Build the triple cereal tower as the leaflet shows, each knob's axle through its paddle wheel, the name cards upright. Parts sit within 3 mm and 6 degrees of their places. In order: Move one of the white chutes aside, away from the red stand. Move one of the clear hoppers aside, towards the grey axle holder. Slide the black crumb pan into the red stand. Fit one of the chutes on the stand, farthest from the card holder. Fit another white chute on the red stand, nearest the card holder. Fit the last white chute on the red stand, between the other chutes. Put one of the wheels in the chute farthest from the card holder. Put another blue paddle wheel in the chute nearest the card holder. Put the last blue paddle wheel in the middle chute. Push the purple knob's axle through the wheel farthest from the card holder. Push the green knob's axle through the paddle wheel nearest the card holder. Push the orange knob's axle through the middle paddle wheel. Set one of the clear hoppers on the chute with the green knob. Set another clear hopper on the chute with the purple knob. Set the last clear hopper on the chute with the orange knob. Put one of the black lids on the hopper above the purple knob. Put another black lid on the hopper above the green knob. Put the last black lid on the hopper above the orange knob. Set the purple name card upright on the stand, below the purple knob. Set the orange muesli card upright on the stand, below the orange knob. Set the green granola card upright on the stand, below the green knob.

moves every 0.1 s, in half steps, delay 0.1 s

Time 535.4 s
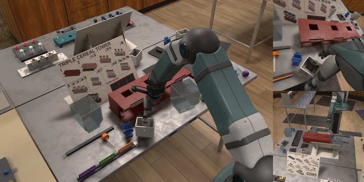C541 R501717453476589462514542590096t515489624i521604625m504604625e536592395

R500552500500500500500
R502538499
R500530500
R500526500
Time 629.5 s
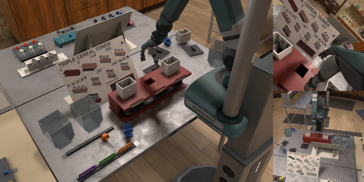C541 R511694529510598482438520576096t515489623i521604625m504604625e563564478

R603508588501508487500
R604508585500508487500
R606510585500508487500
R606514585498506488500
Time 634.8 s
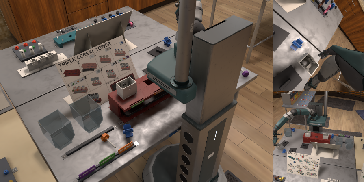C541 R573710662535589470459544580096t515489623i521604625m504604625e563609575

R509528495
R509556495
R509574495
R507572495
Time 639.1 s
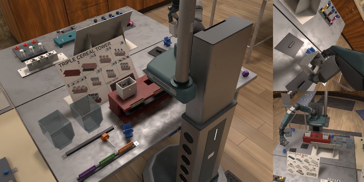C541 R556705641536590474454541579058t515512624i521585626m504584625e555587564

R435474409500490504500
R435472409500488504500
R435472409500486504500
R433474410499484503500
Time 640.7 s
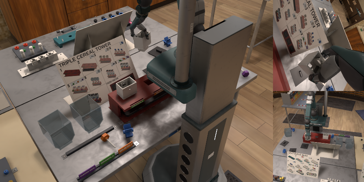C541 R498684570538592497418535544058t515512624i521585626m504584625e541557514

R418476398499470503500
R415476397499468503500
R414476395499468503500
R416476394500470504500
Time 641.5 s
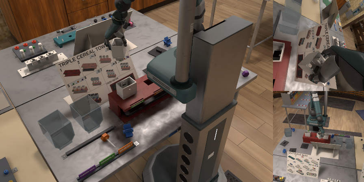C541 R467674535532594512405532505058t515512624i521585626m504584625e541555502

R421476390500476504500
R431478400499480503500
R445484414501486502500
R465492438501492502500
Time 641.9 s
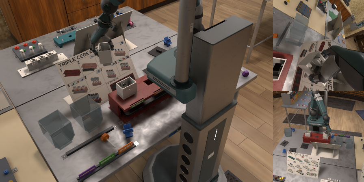C541 R453669518528595516405530489058t515512624i521585626m504584625e536556500

hold
hold
hold
hold
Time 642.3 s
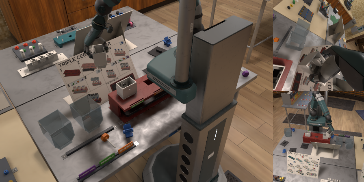C541 R448668513527595516406529485058t515512624i521585626m504584625e534556499

B498500497
B495500491
B491500482
R502498482 B488500474
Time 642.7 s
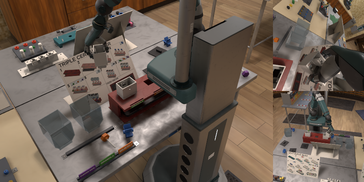C541 R449668513527595516405529486058t515512624i521585626m504584625e534556498

R501498485 B484500466
R501500485 B481501460
Rt502517498i499487499m500491498 B477501453
R500500483 B474501447
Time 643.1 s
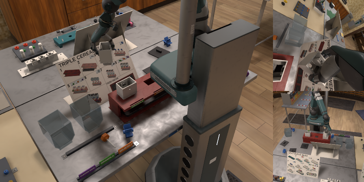C541 R457668519528595513404529496058t515512624i521585626m504584625e539556496

B471501440
B468502431
R499500485 B465503428
B464503425
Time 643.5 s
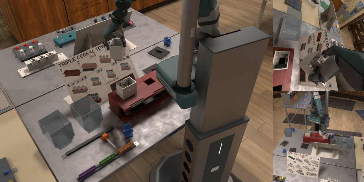C541 R471668527530595508405529512057t517512624i520585626m504583625e548556491

B462503422
Rt499517498 B461503419
B460503416
B459503414
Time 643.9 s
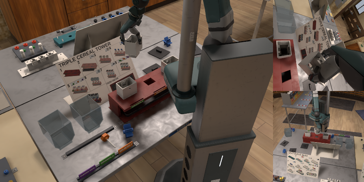C541 R491668534531595501410529534057t516512624i520585626m504584625e558556481

B457504412
B457504411
B455504408
B457504412
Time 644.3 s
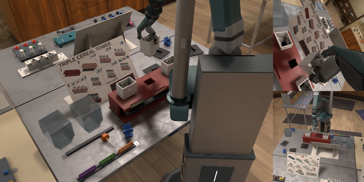C541 R511668533532595494422530555058t515512624i520585626m504584625e566556468

B458503413
B459503416
B459503417
B461503419
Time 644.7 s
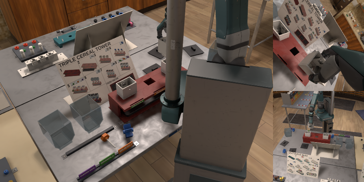C541 R535668529529595487438529573058t515512624i520585626m504584625e572555449

B464503424
B465503428
B468502433
B470502439
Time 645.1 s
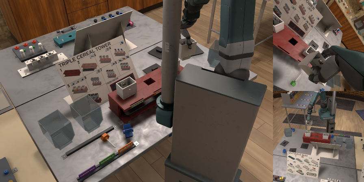C541 R553669523526595480456530585058t515512624i520585626m504584625e573556436

B472502442
B474501448
R507512530 B479501457
B483501464
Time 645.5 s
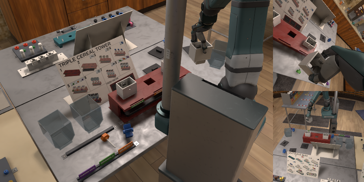C541 R569667512521595477469528591058t515512624i520585626m504584625e570557430

B486501471
R509496490 B489501478
B493501486
R497502503 B497500493
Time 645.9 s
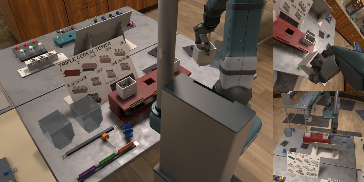C541 R573668508520595475476529593058t515512624i520585626m504584625e569557426

hold
hold
hold
hold
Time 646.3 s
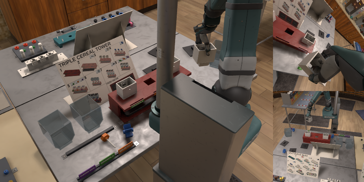C541 R572668508520595475477529593058t515512624i520585626m504584625e569557425

hold
hold
hold
hold
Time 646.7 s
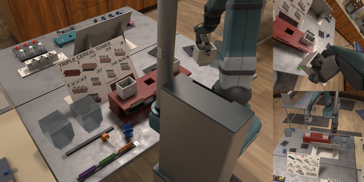C541 R572668509520595475477529593058t515512624i520585626m504584625e569557425

hold
R467514508500492500500
R431526515501484502500
R397536521501476502500
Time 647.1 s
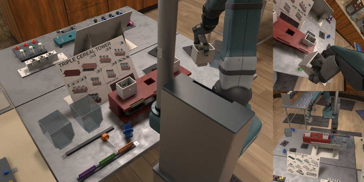C541 R568669510520595476473529592058t515512624i520585626m504584625e568557426

R381540525503474501500
R373544525503472501500
R370546524503474501500
R368546523501476502500
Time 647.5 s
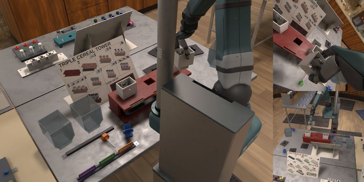C541 R545677515524595481457528586058t515512624i520585626m504584625e562561435

R368546523503478503500
R370546522503478503500
R379548519503480503500
R403554514501486502500
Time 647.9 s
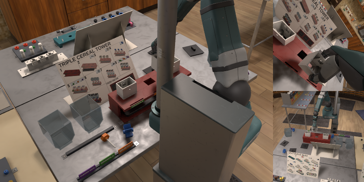C541 R520687520525596485443527578058t515512624i520585626m504584625e551568446

R433560510501490502500t499517498m501491498
R463560505
R485554499
R495534498
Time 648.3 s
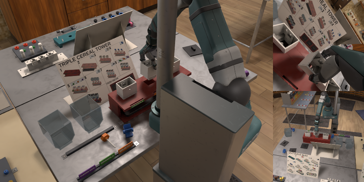C541 R509698522526596487439527574058t514512624i521585626m505584625e543577454

hold
hold
hold
R502504499501502502500
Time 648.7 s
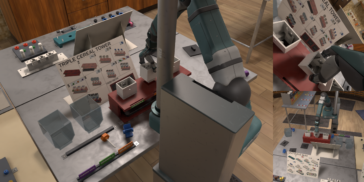C541 R508701522525596487439526574058t514512624i521584626m505584625e541579456

R500510500501504502500
R500516500t502517498
R500522500
R502526499
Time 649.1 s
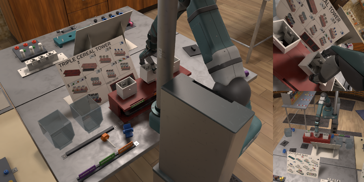C541 R508703522524596487440525576058t515512624i521584626m505584625e541580456

R502526499
R499522498
R497520497
R497518497
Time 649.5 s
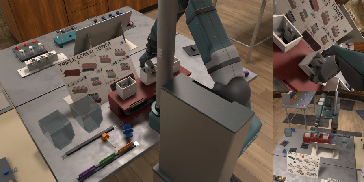C541 R508708522524596487440525576057t515512624i521584626m505584625e540582459

R497516497
hold
hold
hold
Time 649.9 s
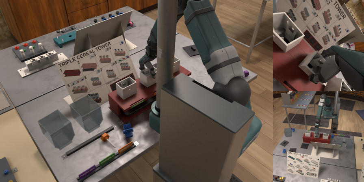C541 R508710522524596487440525576057t515511624i521584626m505583625e539584460

R499504498t500509500i500494500m500496500
Rt500499500i500500501m500499500
Rt500498500i500502500m500502500
R500502500500500500500t500496500i500504500m500504500
Rt500491500i500508499m500508500
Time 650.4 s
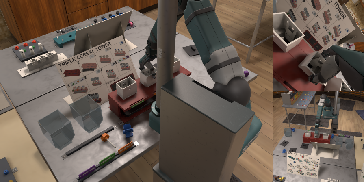C541 R508710522524596487440525576062t515509624i521586626m505585625e539584460

R500502500t500491500
Rt500495500i500503500
hold
R500492500
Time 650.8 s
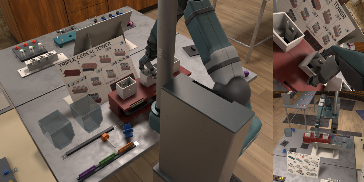C541 R508710522524596487440525576077t515501624i521593626m505592625e539584460

R500476500
R500460500
R499454498m499500500
R501452497
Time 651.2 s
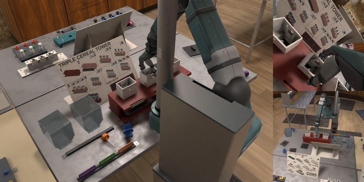C541 R508705522524596487439525576076t515501624i521592626m505593625e540581458

R502452499
R500460500
R500480500
hold
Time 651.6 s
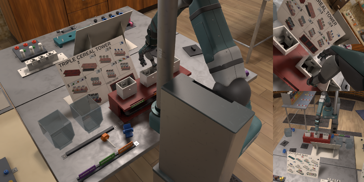C541 R508695521524596487439525576076t515501624i521592626m504592625e542576453

hold
hold
hold
R517496505499512503500t500512500i500490499m500488500
R536490510496524506500t500513500
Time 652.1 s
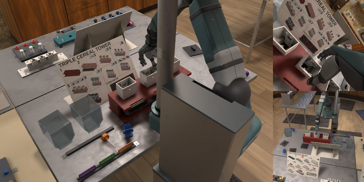C541 R508695522524596487440525576076t515501624i521592626m504592625e543576453

R559484517495538508500t500512500i501490500m500488500
R575480517492548512500t500511500i501488500m500488500
R587482521490556512500t500510500i500488500m500488500
R591486522490560512500t500509500i500488500m500488500
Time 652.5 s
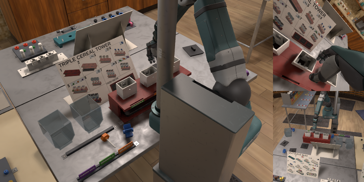C541 R518692524514597479458525587048t515515624i521579626m504577625e548574452

R596492522490562512500t500509500i500488500m500490500
R597494522492562512500t500510500i500495500m500495500
R597498522492560512500t500503500i500495500m500496500
R597504522492562512500t500504500
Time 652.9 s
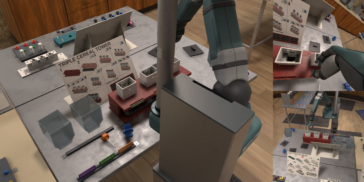C541 R535690528494595470496530595023t515527625i521565625m504564625e557572453

R596510522492562512500t500503499i500496499m500498499
R597514522492562512500t500503500i500499500m500499500
R597516520492562512500
R596518518492562512500
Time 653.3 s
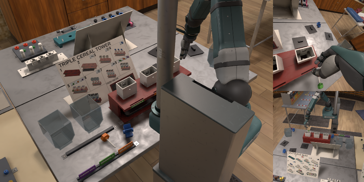C541 R553691533472592471534537586016t515531624i521561625m504562625e565574456

R596522518492562512500
R597524520493562511500
R596524518493560511500
R596524518493562511500
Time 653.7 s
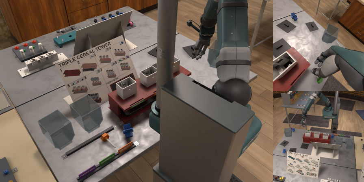C541 R571694537454587483564546561016t515532625i521562626m504562625e573578460

R598524517493562511500
R596524518493562509500
R596524518493562509500
R596526518495562508500
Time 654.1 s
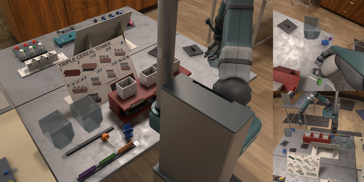C541 R590699542444583501580554526016t515532625i521562626m504562625e582584464

R596528518495562508500
R596528518493562509500
R597530520492564507500
R597530520494564507500
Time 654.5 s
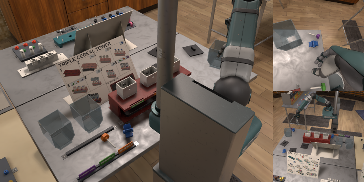C541 R609703546444580522580559486016t515532625i521562626m504562625e591592469

R595528520494562507500
R593528521493560505500
R582534519493554505500
R566540516495544504500
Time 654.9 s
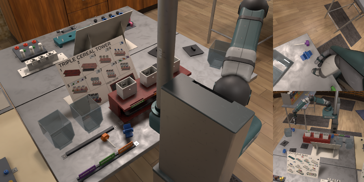C541 R629709551455579541563561451016t515532625i521562626m504562625e601605472

R540550511496528501500
R523556504498514501500
R509540501
R503516501502502499500
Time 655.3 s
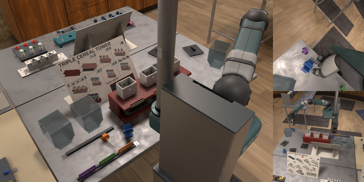C541 R639718554463580547549560436016t515532625i521562626m504562625e606620475

hold
hold
R498526501
R497548503500498500500
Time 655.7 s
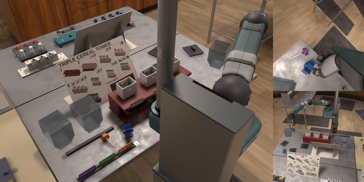C541 R640720554464580548548560436016t515532625i521562626m504562625e606621475

R495558504
R496550506
R494540507500498500500
R494530507
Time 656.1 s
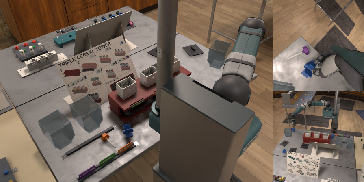C541 R639730555463580547549560437016t515532625i521562626m504562625e606629477

R495522508
R495520508
hold
hold
